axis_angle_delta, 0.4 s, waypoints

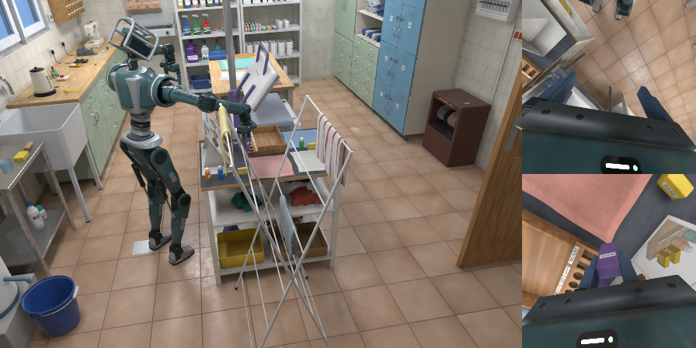R 331 -543 120, -1 -1 -100, -100 -4 1, 33. L 343 83 384, 0 0 -100, 0 100 0, 110. Base. Camera -1151 -1913 1134, 65 55 -52, 63 -78 -4

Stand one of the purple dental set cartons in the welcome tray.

right position: 3.3 1.3 0.3; rotation: -0.01 -0.02 -1.00 27.4; gripper: 3.1
left position: 0.0 0.0 0.0
base: 0.0 0.0 0.0
